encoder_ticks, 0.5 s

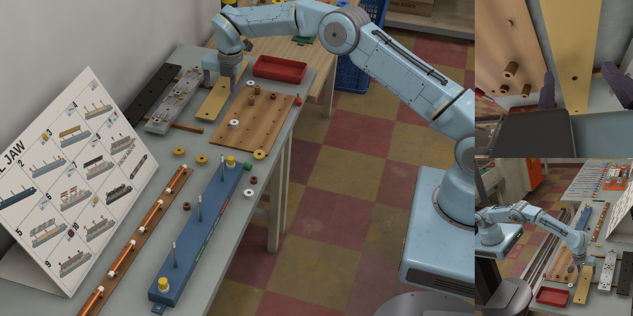R joints 23 64 13 48 -36 82 -127, 723 -215 45, 0 0 -100, 100 2 0, 64. Torso joints 505. Base. Camera 238 1097 1003, 25 -71 -66, -94 -33 0
2305,2781,2196,2589,1639,2978,604,64,505,0,0,2048

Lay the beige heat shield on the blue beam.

2304,2801,2196,2583,1643,2961,612,64,505,0,0,2048
